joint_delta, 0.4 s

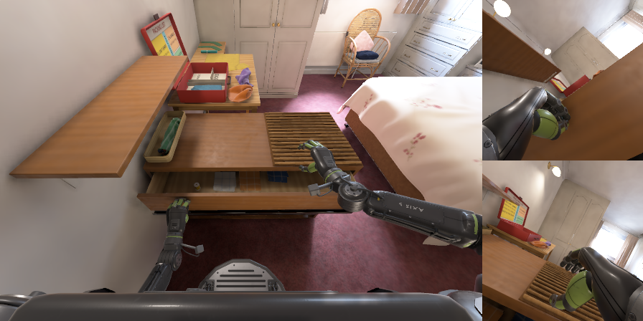R joints 45 71 -80 122 -36 -41 119, 499 -233 844, 64 27 -72, 75 0 67, 60, tips 15 9 125, 21 84 126, 4 85 126, -13 85 121, -28 87 109. L joints -20 12 -9 82 22 38 -11, 413 240 635, 87 1 -49, -49 0 -87, 0, tips 13 -39 123, 22 -47 123, 4 -47 123, -13 -51 122, -27 -53 109. Torso joints 343. Base. Head 0 50. Camera 94 -1 1307, 64 0 -76, 0 -100 0

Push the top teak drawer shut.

R500499500499501501500500t500500500i500501500m500500500r500500500l500500500 L542497497473500482503500t500496499i501494502m500497501r500500500l500499500 B500500500 E499500
